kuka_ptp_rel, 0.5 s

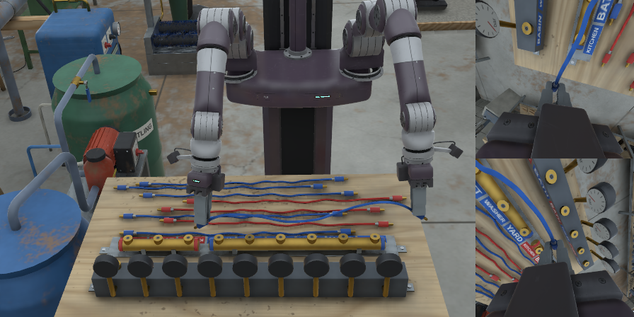R joints 2 52 4 72 -8 35 -71, 639 -231 152, 29 -10 -95, 92 -25 31, 12. L joints 8 48 4 78 -4 35 -95, 602 276 152, 23 7 -97, -97 0 -23, 13. Torso joints 724. Base. Camera 1736 -16 1084, -82 -9 -57, -7 100 -5

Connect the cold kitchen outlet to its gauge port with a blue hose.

R: PTP_REL {A1 0.29, A2 -5.84, A3 2.88, A4 6.63, A5 23.40, A6 -6.13, A7 -7.12}
R: GRIP(0.0)
L: PTP_REL {A1 7.36, A2 -3.73, A3 1.65, A4 3.78, A5 25.73, A6 2.40, A7 -14.25}
L: GRIP(0.0)
